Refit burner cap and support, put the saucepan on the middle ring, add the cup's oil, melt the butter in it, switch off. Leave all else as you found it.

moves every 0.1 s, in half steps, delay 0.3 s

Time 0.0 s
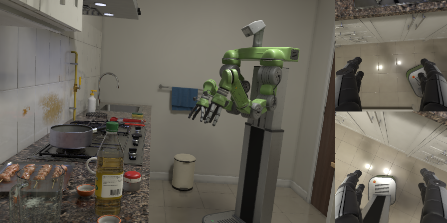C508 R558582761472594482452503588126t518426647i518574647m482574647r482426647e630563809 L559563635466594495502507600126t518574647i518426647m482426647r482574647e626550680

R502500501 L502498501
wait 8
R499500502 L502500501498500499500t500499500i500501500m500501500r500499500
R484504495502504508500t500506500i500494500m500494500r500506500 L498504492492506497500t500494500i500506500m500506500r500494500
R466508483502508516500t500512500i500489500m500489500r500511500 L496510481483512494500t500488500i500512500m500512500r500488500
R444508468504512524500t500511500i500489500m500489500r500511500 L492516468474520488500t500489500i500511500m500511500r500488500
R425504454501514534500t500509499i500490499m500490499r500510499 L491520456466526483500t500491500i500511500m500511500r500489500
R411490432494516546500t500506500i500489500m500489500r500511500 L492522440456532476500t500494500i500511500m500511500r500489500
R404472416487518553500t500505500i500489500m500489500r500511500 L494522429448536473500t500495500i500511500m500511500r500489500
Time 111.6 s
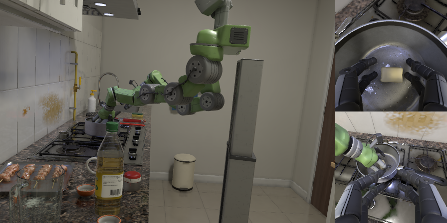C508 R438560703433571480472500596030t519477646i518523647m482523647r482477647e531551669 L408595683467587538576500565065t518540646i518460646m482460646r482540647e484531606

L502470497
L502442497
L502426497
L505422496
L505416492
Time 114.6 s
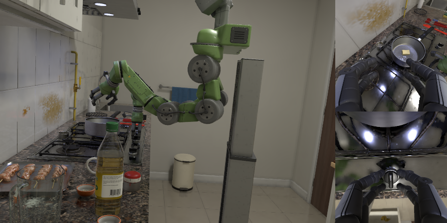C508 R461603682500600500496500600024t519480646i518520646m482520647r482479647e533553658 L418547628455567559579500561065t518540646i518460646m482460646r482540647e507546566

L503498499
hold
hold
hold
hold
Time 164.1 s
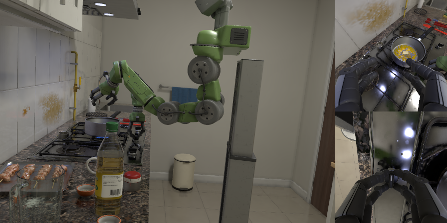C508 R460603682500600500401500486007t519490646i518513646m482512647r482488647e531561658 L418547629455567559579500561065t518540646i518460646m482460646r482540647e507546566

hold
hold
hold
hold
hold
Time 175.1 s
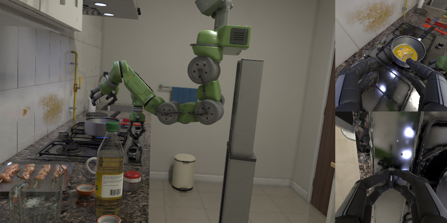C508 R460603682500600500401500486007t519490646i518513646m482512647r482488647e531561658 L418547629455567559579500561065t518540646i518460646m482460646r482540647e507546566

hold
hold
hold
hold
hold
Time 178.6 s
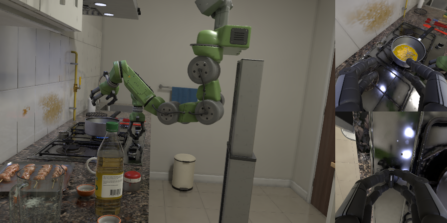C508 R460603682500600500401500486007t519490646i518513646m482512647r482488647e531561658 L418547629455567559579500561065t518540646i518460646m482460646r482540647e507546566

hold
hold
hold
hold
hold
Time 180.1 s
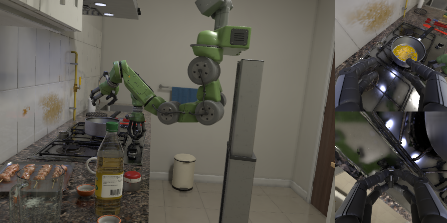C508 R460603682500600500428500569007t519490646i518513646m482512647r482488647e531557658 L418547629455567559579500561065t518540646i518460646m482460646r482540647e507546566

R499500497498576499500e499490502
R499500497499560502500
R499500497499536502500
R499500497
Rt500516492i500478489m500477488r500520489
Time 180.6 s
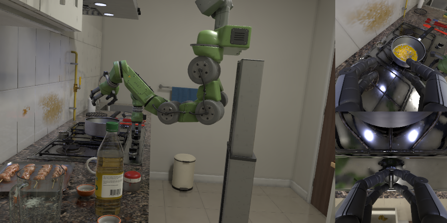C508 R461603682500600500501500600009t519489646i518513646m482512647r482489646e532553658 L418547629455567559579500561065t518540646i518460646m482460646r482540647e507546566

Ri500484492m500476487r500517491
Rm500476488
Rt500517491i500484492m500474486r500517491
Rt500515493i500486493m500478489r500515492
Rt500506498i500494498m500491497r500506498
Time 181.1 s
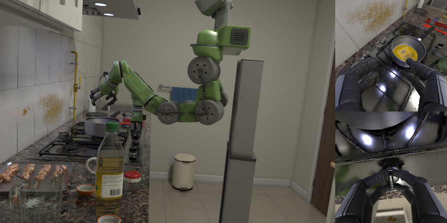C508 R460603682500600500507500600005t518488647i518509645m482513647r482492645e533553658 L418547629455567559579500561065t518540646i518460646m482460646r482540647e507546566

Rt500499500i500501500m500501500r500499500
Rt500499500i500501500m500501500
Rt500498500i500502500m500501500r500498500
Rt500498500i500502500m500501500r500498500
Rt500496499i500504500m500503499r500496500
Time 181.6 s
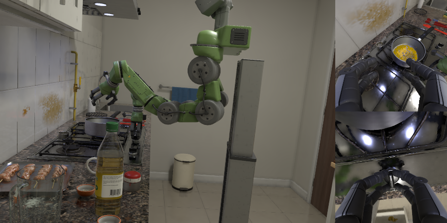C508 R460603682500600500507500600008t518487647i518511645m482515647r482491645e533553658 L418547629455567559579500561065t518540646i518460646m482460646r482540647e507546566

Rm500503499r500495500
Rt500498500i500501500m500502500r500495501
Ri500501500m500501500r500496501
R503496499t500497500i500505501m500503500r500494501
R503478499t501495500i500508501m500504500r500493501
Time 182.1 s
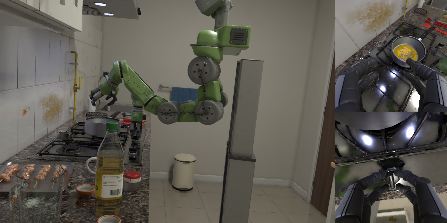C508 R460603682500600500508500600016t518482646i518515645m482519647r482486645e533553658 L418547629455567559579500561065t518540646i518460646m482460646r482540647e507546566

R500458500t501498500i500505501m500502500r500496501
R498448503501498506500t500494500i500508501m500506500r500493501
R494444506500494512500t500490500i500511501m500510500r500488501
R491442511500490519500t500485500i500516500m500515500r500484500
R487442516501486524500t500488500i500513500m500512500r500487500
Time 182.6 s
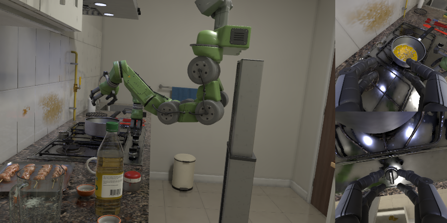C508 R460596682498600500507500600028t519478646i518522646m482522647r482479646e532549658 L418547629455567559579500561065t518540646i518460646m482460646r482540647e507546566

R486446517500486526500
R486452517500488526500
R490462512501490520500
R493474507501492513500
R498484503500496507500
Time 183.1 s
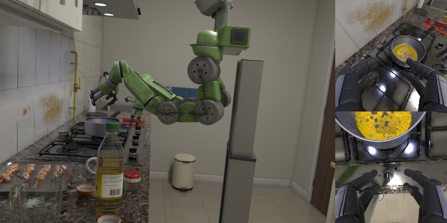C508 R456582686479598499497501600059t518462646i518537646m482537647r482463647e535548658 L418547629455567559579500561065t518540646i518460646m482460646r482540647e507546566

hold
hold
R501500498
hold
hold
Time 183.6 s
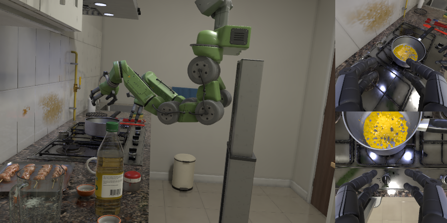C508 R454577688471596498492500600060t518462646i518538646m482537647r482462647e536549659 L418547629455567559579500561065t518540646i518460646m482460646r482540647e507546566

hold
hold
hold
hold
hold
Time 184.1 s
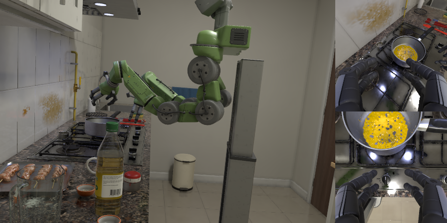C508 R454577688471596498492500600060t518462646i518538646m482537647r482462647e536549659 L418547629455567559579500561065t518540646i518460646m482460646r482540647e507546566

hold
hold
hold
hold
hold
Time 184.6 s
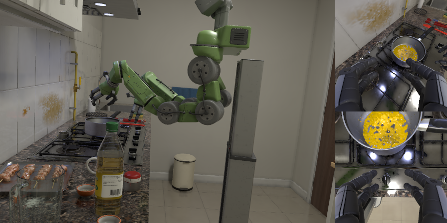C508 R454577688471596498492500600060t518462646i518538646m482537647r482462647e536549659 L418547629455567559579500561065t518540646i518460646m482460646r482540647e507546566

hold
hold
hold
hold
hold
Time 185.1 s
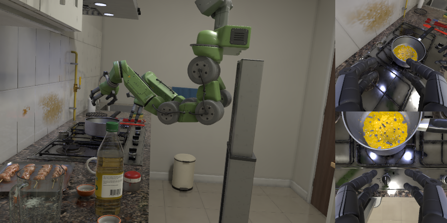C508 R454577688471596498492500600060t518462646i518538646m482537647r482462647e536549659 L418547629455567559579500561065t518540646i518460646m482460646r482540647e507546566

hold
hold
hold
hold
hold
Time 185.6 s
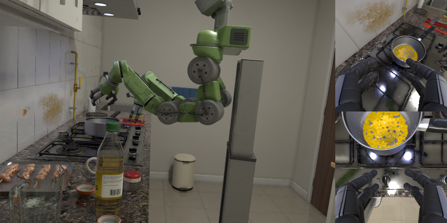C508 R454577688471596498492500600060t518462646i518538646m482537647r482462647e536549659 L418547629455567559579500561065t518540646i518460646m482460646r482540647e507546566

hold
hold
hold
hold
hold
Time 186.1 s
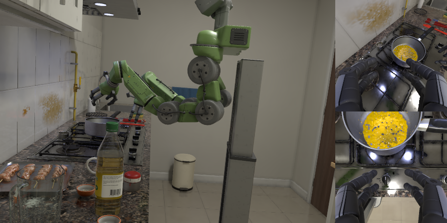C508 R454577688471596498492500600060t518462646i518538646m482537647r482462647e536549659 L418547629455567559579500561065t518540646i518460646m482460646r482540647e507546566

hold
hold
hold
hold
hold
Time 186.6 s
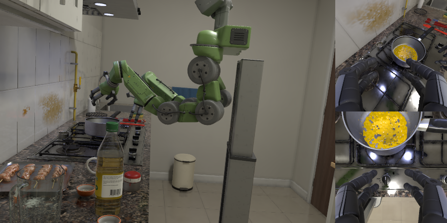C508 R454577688471596498492500600060t518462646i518538646m482537647r482462647e536549659 L418547629455567559579500561065t518540646i518460646m482460646r482540647e507546566

hold
hold
hold
hold
hold
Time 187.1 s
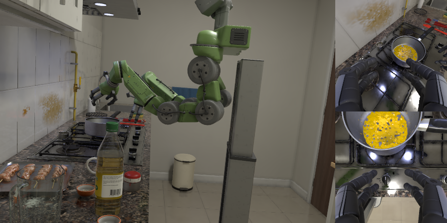C508 R454577688471596498492500600060t518462646i518538646m482537647r482462647e536549659 L418547629455567559579500561065t518540646i518460646m482460646r482540647e507546566

hold
hold
hold
hold
hold
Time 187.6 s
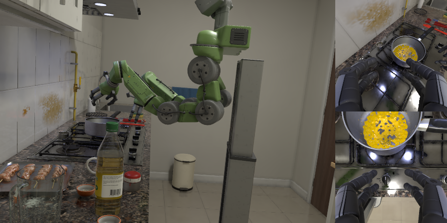C508 R454577688471596498492500600060t518462646i518538646m482537647r482462647e536549659 L418547629455567559579500561065t518540646i518460646m482460646r482540647e507546566

hold
hold
hold
hold
hold
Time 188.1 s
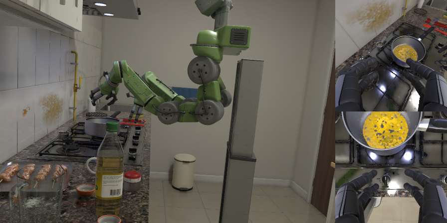C508 R454577688471596498492500600060t518462646i518538646m482537647r482462647e536549659 L418547629455567559579500561065t518540646i518460646m482460646r482540647e507546566

hold
hold
hold
hold
hold
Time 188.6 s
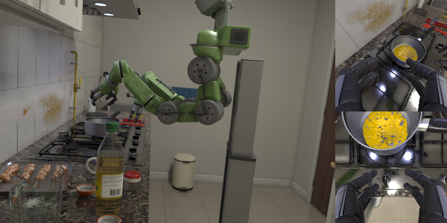C508 R454577688471596498492500600060t518462646i518538646m482537647r482462647e536549659 L418547629455567559579500561065t518540646i518460646m482460646r482540647e507546566

hold
hold
hold
hold
hold
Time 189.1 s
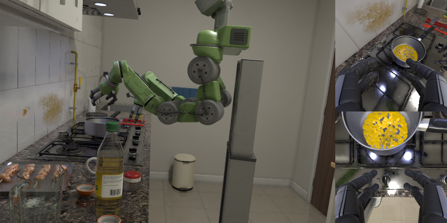C508 R454577688471596498492500600060t518462646i518538646m482537647r482462647e536549659 L418547629455567559579500561065t518540646i518460646m482460646r482540647e507546566

hold
hold
hold
hold
hold
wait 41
done
